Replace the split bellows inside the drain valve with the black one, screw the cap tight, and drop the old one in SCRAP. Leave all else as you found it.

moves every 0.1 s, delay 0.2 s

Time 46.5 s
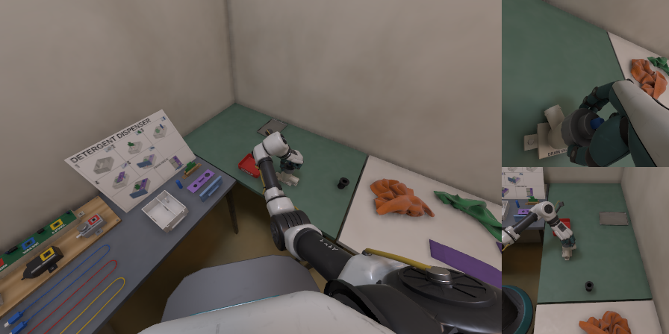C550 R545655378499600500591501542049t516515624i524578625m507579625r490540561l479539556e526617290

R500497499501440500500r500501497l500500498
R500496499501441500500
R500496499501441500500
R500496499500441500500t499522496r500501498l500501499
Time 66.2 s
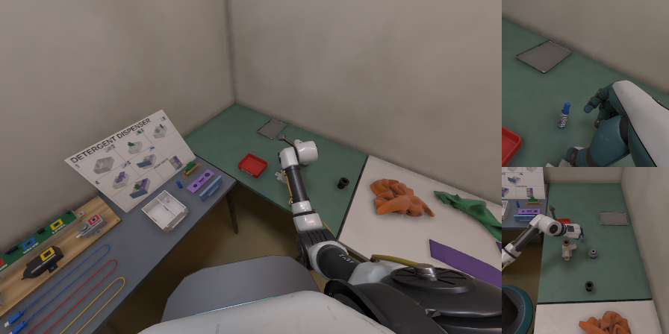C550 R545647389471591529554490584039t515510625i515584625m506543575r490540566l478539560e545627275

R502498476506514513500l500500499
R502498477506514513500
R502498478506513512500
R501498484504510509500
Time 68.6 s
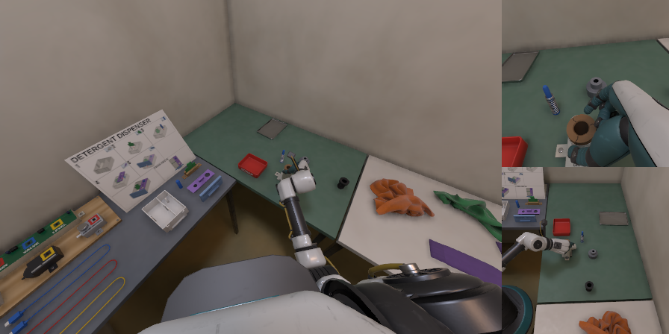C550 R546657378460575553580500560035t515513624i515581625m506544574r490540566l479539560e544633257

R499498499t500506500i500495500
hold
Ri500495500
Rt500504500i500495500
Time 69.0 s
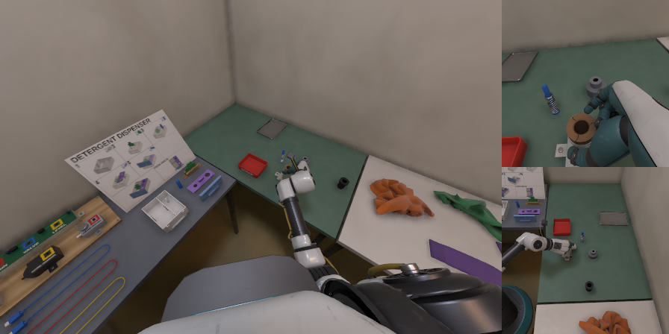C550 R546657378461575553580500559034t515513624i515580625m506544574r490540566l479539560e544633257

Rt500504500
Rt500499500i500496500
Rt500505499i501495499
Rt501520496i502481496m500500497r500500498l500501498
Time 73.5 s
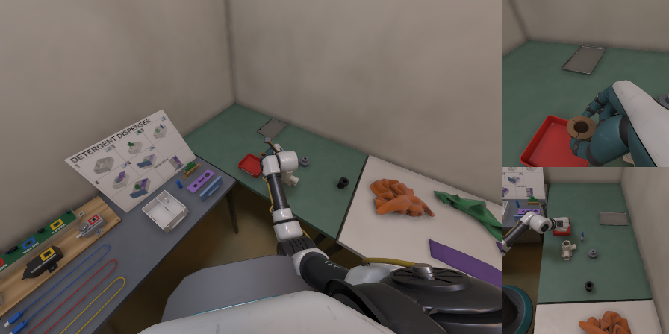C550 R511651394441575531547500588018t516524624i515569625m506545563r490543556l478542551e528624278

R487525504
R495523501
R499518499t501513497i501487496
R500511499501500500500t500507499i500492498
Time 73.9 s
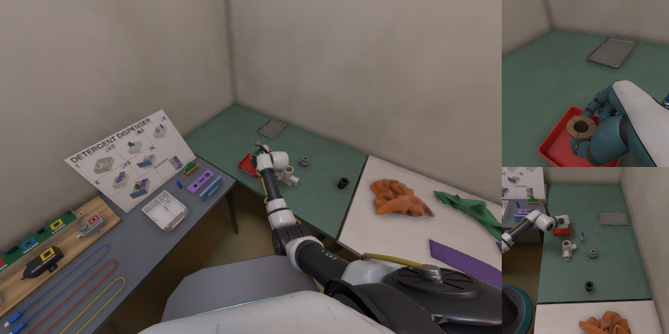C550 R503659397438575524537500593017t516525624i516568625m506545563r490543556l478542551e527622282

R500505499t500503500i500497500
Rt500499500i501501500
Rt500498500i501503500
Rt500496500i500505500
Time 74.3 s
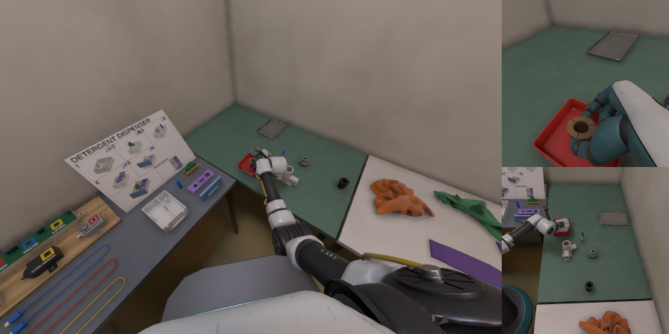C550 R503665397438575525537500593019t516523624i515569625m506545563r490543556l478542551e527622283

Rt500488500i500513500m500499505r500498504l500498502
Rm500498507r500499504l500499503
Rt499493500i499507500m500498507r500498507l501498506
Rm500500506l500499503
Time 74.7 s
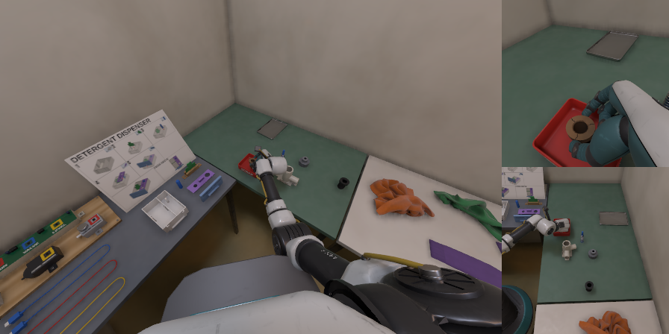C550 R503665398438575525537500593027t516518625i516575625m506545564r490542557l478542551e527622283

Rm500500505r500500504
Rr500500502l500500502
Rr500500502
hold
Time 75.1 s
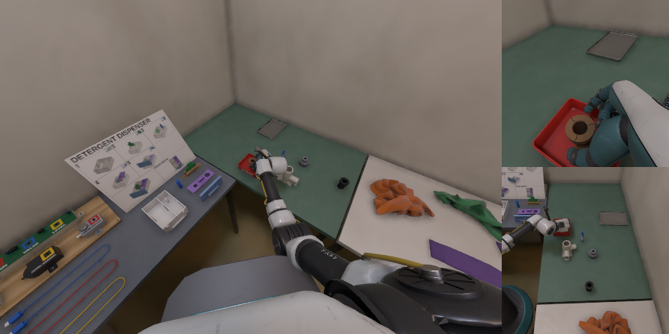C550 R503665398438575525537500593037t515511624i515582625m506543574r490541564l478540556e527622283

Rr500500501l500500502
hold
hold
Rl501499501
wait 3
R499493498500501500500t500497500i500503500
R500488498500503500500
R504481496500507500500
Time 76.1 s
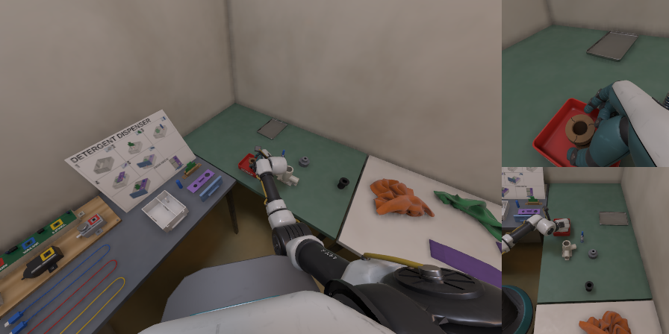C550 R503665397438575525537500593038t515511625i515583625m506543574r490541566l479539560e527622282

R511476494500510500500
R523473490500512500500
R534472487500513500500
R543477483499513499500
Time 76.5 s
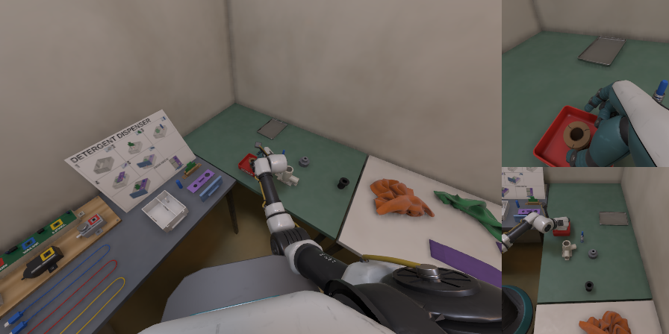C550 R506657396441575531546500589041t515509624i515585625m506543574r490541566l479539560e526623280

R548480482499513499500
R551486481500513499500
R552491481500513500500
R552496480500513500500
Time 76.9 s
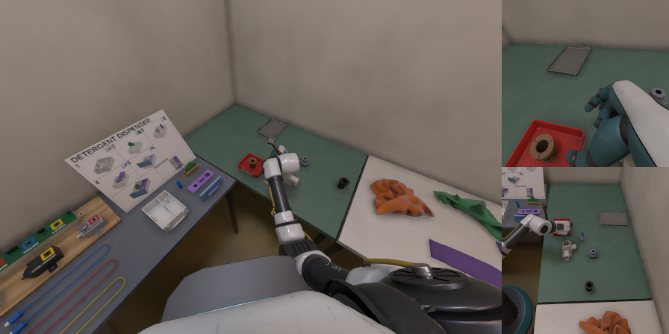C550 R524649391448575540562500579041t515509624i515585625m506543574r490541566l479539560e532627273

R552497480500514500500
R552498480500514500500
R553498481500514499500
R553499481500513499500
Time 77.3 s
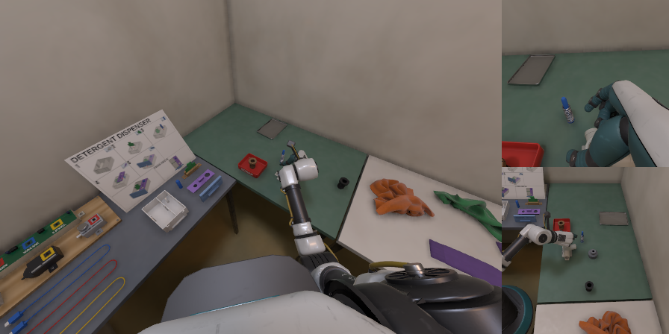C550 R545648383456575550575501566041t515509624i515585625m506543574r490541566l479539560e545631265

R552500481500513500500
R552502481499513500500
R552503481499514499500
R552506481500514499500
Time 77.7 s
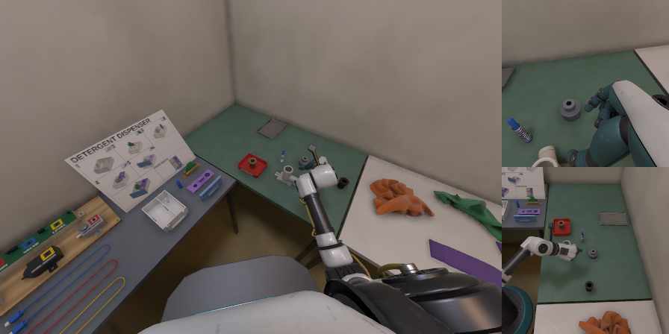C550 R570648375467575557587501549041t515509624i515585625m506543574r490541566l479539560e565630256

R551508482500514500500
R551509482500513500500
R551508482500513499500
R548508483500513499500
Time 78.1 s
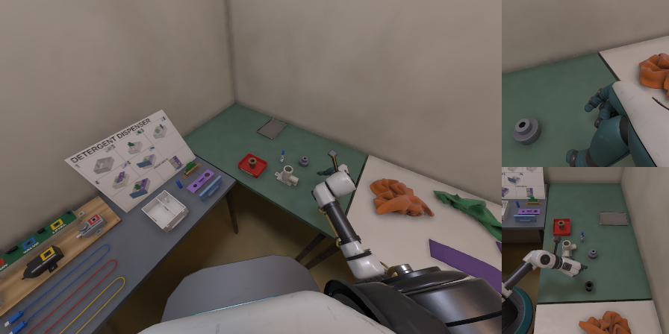C550 R589651369477576561594501534041t515509624i515585625m506543574r490541566l479539560e577626251

R543507485499512500500
R532505489499509500500
R520503492500505499500
R508500497500503499500
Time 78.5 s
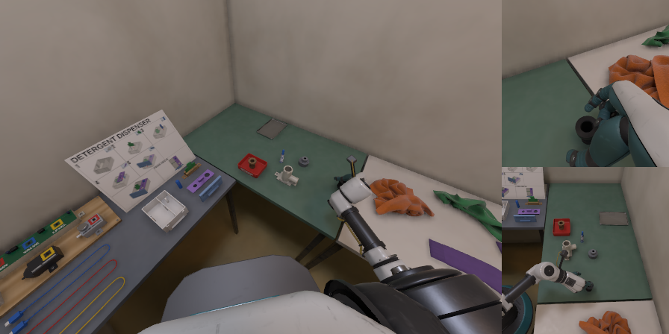C550 R609655362489576564599501516041t515509624i515585625m506543574r490541566l479539560e591618247

R502499499
R499499500
hold
hold
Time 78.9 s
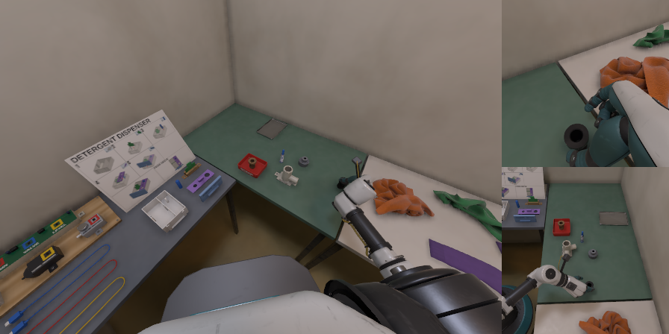C550 R612655361491576564599500514041t515509624i515585625m506543574r490541566l479539560e592617246

hold
hold
R498499501
hold
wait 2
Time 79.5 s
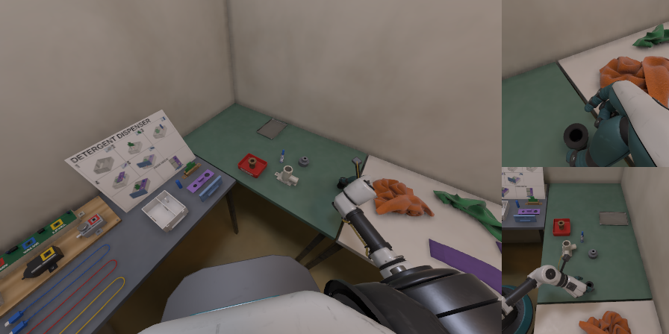C550 R612656361491576564599500514041t515509624i515585625m506543574r490541566l479539560e592617246

R499501503t500501500i500499500
R500505506t501506500i501494500l500500499
R499511509t500501500i500499500
R499515509t500507500i500493500m500500499r500500499
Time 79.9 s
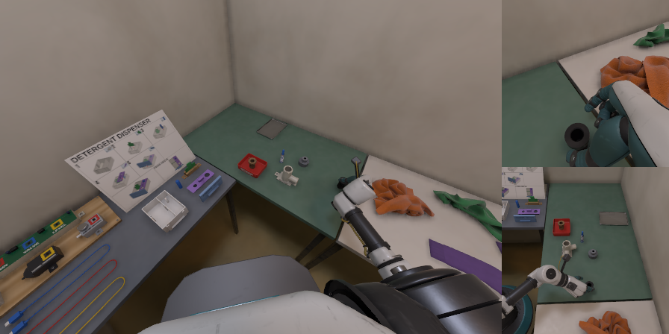C550 R612657363491576564599500514039t515510625i515583625m506543574r490541566l479539560e591618248

R499516507t500499500i500499500m500500501r500500501
R500514503t500507499i500492499m500500499r499500500
R500510500t500499500i500502500m500500501r500500501l500500501
R499506499
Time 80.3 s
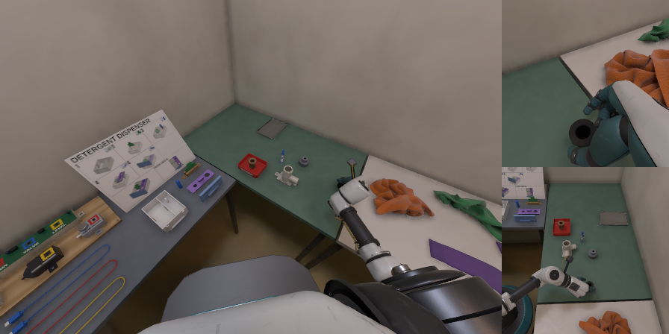C550 R612663365491576564599500514032t515514624i515578625m506543574r490540566l479539559e586621251

hold
Rt500498500
hold
Rt500505500i500495500
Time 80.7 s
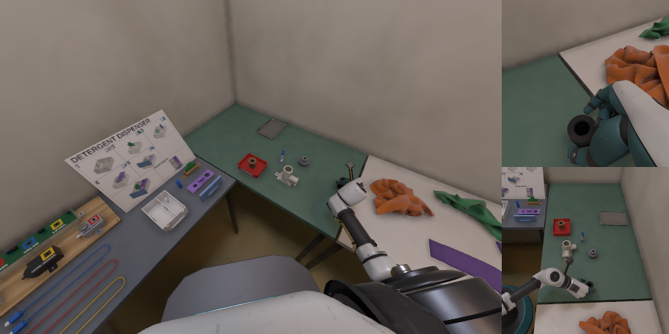C550 R612665365491576564599500514035t515512624i515581625m506543574r490540566l479539560e585622251

hold
Ri500495500
Rt500504500i500495500
Rt500504500i500495500
Rt500504500i500494500
Rt500504499i500495499m500500499l500500499
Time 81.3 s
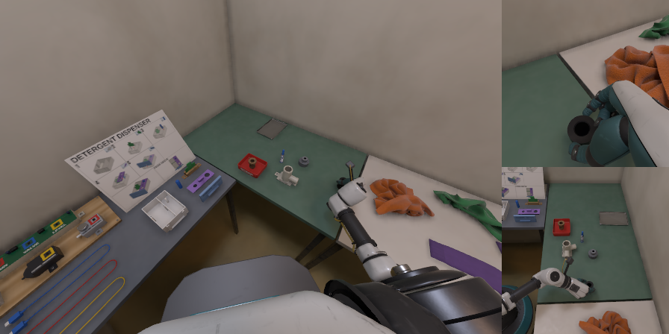C550 R612665365491576564599500514025t515518625i515574626m506543574r490540566l479539560e585622251

Rt501512498i502488498m500500497r500500497l500500498
Rt501519495i502482495l501500497
Rt501520495i502481495m500500497
Rt501521495i502480494m500500497r499500497l501501497
Ri503480495m500500497
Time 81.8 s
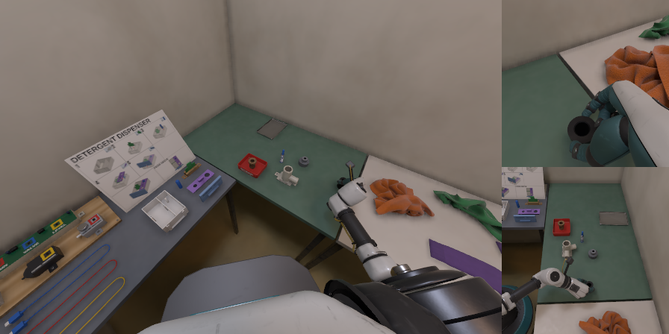C550 R612665365491576564599500514022t515521624i515571625m507543572r491540564l479539558e585622251

Rt502519496m500500497r500500497l500500498
Rm500500497r500500497l500500498
hold
Rm500500497r500501497l500501498
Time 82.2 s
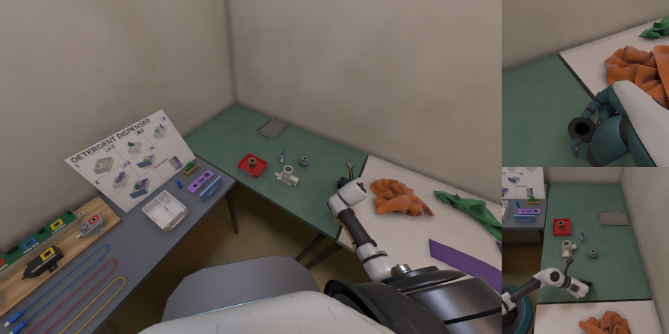C550 R612665365491576564599500514018t514523624i516569625m507543568r490540561l479539555e585622251

hold
R499498500t502514497i501487497m500500497r500501498l500501498
R500494500500498500500t502508498i500493498m500501498r500501498
R499488500500497500500t502505499i500495499
R494481501500495500500m500501499r499501499l500501499
R486477502500493500500r499502499
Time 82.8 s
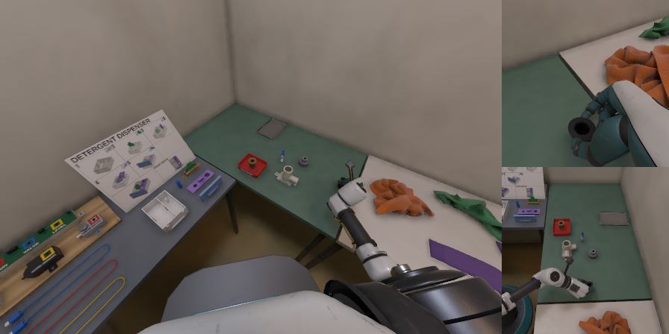C550 R612665365490576564599500515017t515524624i515569625m507544564r490541557l478541552e585621251

R473476505500491500500t501508499i501491499
R462477507500490500500
R453479509500490500500
R449481510500490500500
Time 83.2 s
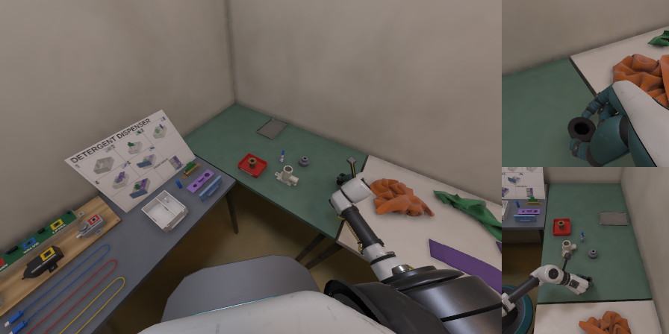C550 R607657366485576563597500523020t516523624i515570625m507545563r490543556l478542551e588619249

R448482511500490500500
R447481510500490500500
R448481510500490500500
R448482510500490500500
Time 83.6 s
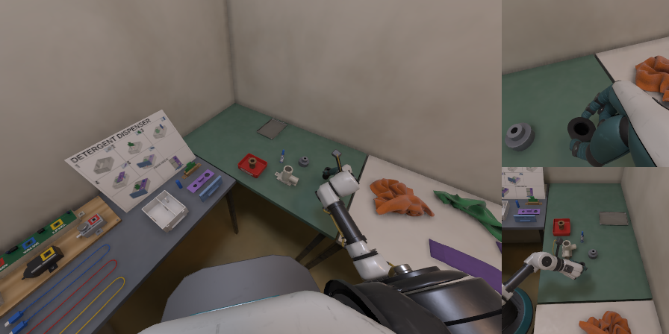C550 R585649370475576560592500538020t516522624i515569626m507545563r490543556l478542551e575627253

R448484510500490500500
R449486510500490500500
R450490509500491500500
R453494509500491501500
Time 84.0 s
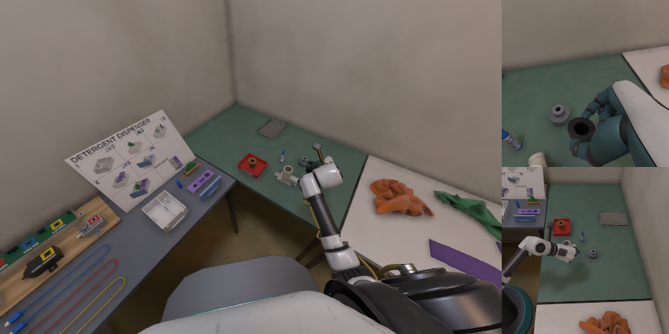C550 R564643374468576556586500550020t516522624i515569626m507545563r490543556l478542551e558631258

R464498506500493501500
R476499504501495500500t499509499i501491498
R488500501
hold
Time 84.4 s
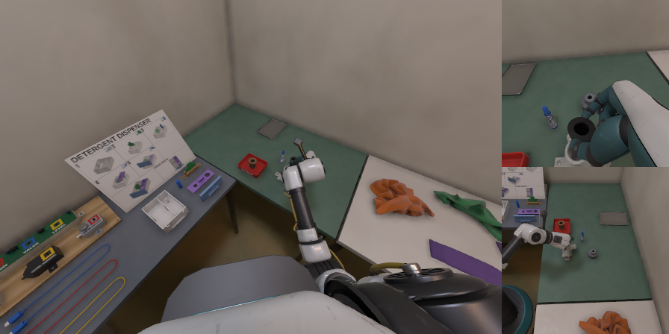C550 R549641377462576552581500559020t516522624i515569626m507545563r490543556l478542551e546632261

hold
Rt502509498
hold
hold
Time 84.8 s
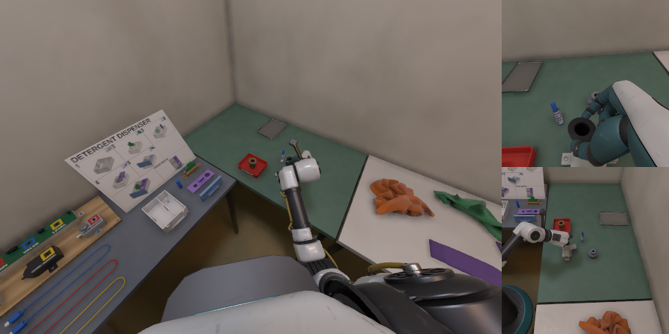C550 R545641378461576552580500560020t514522625i515569626m507545563r490543556l478542551e544632261

hold
hold
R500499499
hold
hold
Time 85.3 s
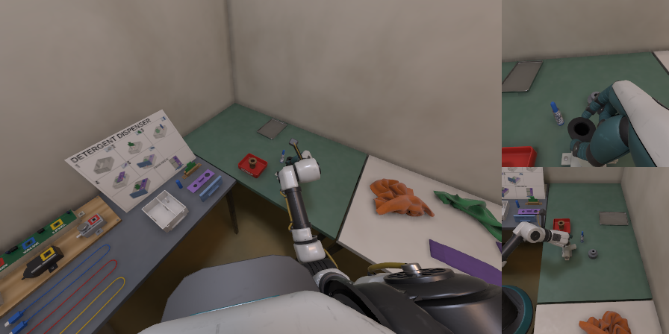C550 R546641378461576552580500560020t515522624i515569626m507545563r490543556l478542551e544632261

hold
R499500499
R499503499
R499507500
R499509500
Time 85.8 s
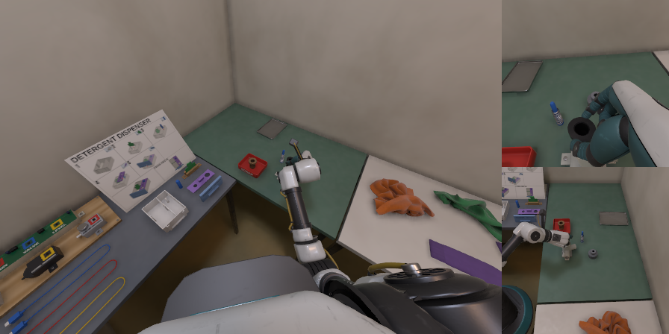C550 R546642378461576552580500560020t515522624i515569626m507545563r490543556l478542551e544632261

R499510499
R499511499
R499511499
R499514499t500510498i502490497
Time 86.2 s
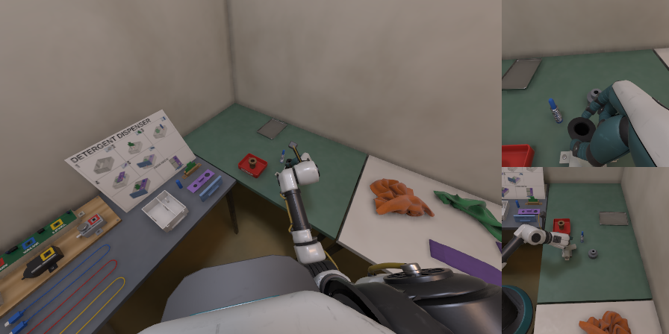C550 R546645378461576552580500560020t515522624i515569626m507545563r490543556l478542551e544632260

R499517499t499512498i502488497
R498518499t498514497i502486496
R498513500t498509498i501492498
R498514499t499509498i501491498
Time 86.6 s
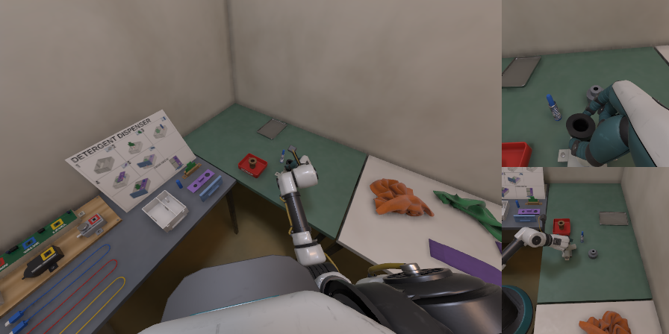C550 R546651378461576552580500560013t516527624i516565624m507545563r490543556l478542551e544633259

R499513499t498511497i501490497
R499510499t498512496i501487496
R499507499t499514496i502485496
Rt498514496
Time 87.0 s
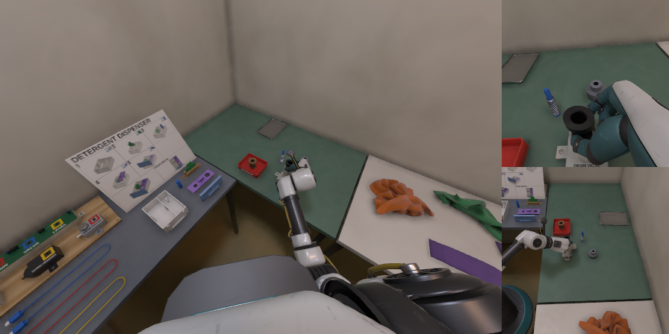C550 R546654378461575553580499560012t517528623i516564624m507545563r490543556l478542551e544633258

R499505499t498515496i502484495
hold
hold
R499502499t499507498i501492498
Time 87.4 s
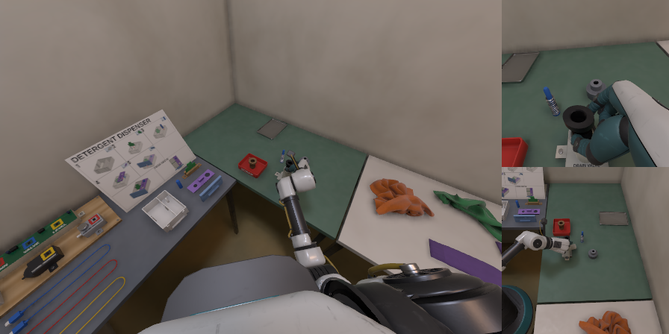C550 R546655378461575553580499560011t517529623i516564624m507545563r490543556l478542551e544633258

R499500499t501500500i501500500
Rt501497500i501502500
Rt500496500i500504500
Rt499489501i500511501m500499503r500499502l500499501
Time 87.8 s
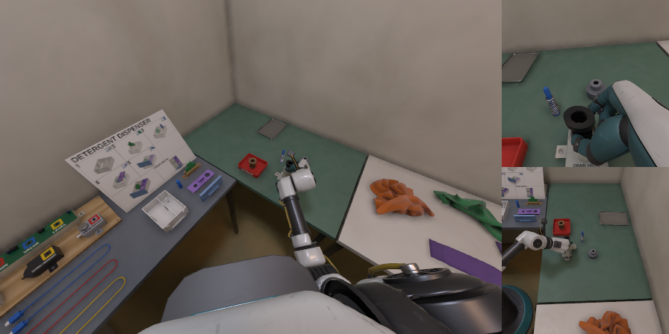C550 R546655378461576552580500560012t517528623i516565624m507545563r490543556l478542551e544633258

R499497500t498476501i499527501m500499507r501496504l501497503
R499493500499499499500t498471501i499531501m500498507r500499505l500499504
R499488500497497498500i500522500m500500506r500499503l501499503
R499480501495494496500i500508499m500500505r500500506l501500505
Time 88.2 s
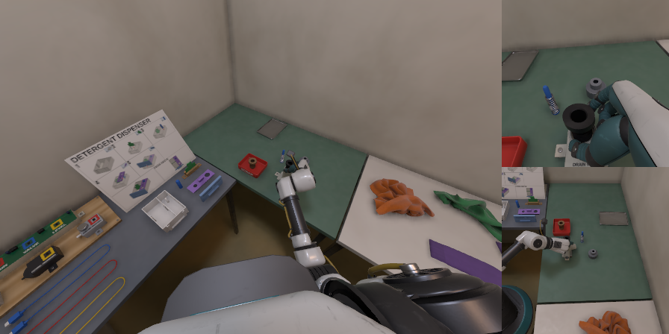C550 R546655378461576552580500560038t516511625i515584626m507543567r490541558l478540553e544633258

R499474501494492494500
R499475501494493495500t500499500r500499504l500500504
R499480500495494496500m500500501r500500502l500500502
R499488500
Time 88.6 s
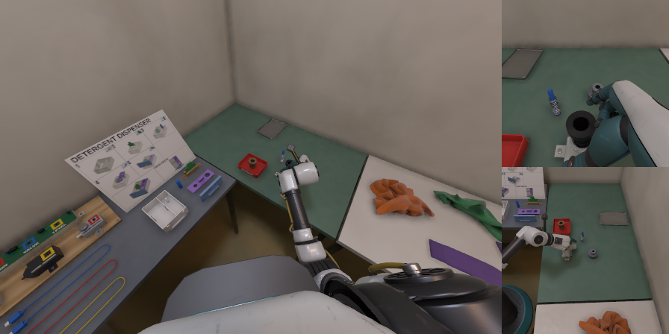C550 R546648378462582543575500567062t515495624i515599626m507543573r490541565l479539558e545631263

hold
hold
hold
R499497499500500499500t500512500i500488500
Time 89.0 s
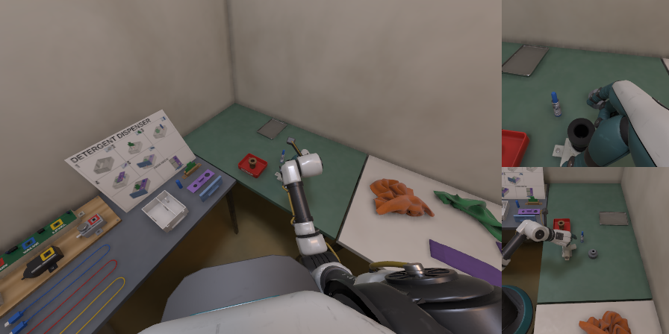C550 R546644378462584539572500570062t515494624i515599625m507543574r490540566l479539559e545631265

R499495499499498498500
R499493500496496495500t500510500i500489500
R499493501494493492500t500509500i500489500
R498495502493491489500t500511500i500488500
R497497502492490487500i500489500
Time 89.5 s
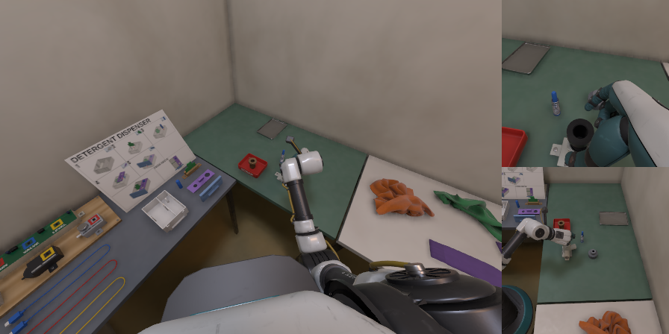C550 R546642378466588533568499573042t515507625i515584626m507543574r490540566l479539559e545630268

R497498503491490487500t500509500i500488500
R497498502491489487500t500508500i500487500
R497498502491489487500t500509500i500494500
R497498502491489487500t500511500i500494500
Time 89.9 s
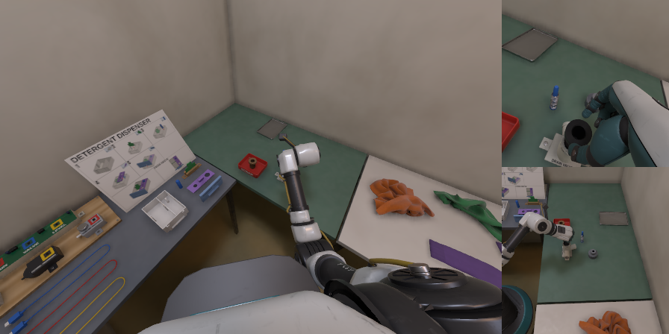C550 R546642378476595520558497581025t515518625i515571626m507543574r490540566l479539559e542628273

R497498502491490487500t500503499i500495499
R497498501492490488500t501508498i502488497m500500498r500500498l500500499
R498498501494492490500t500503499i500496499m499500500r500499500l501500500
R499498500496495493500t501510498i501493498m500500499r500500499l500500499
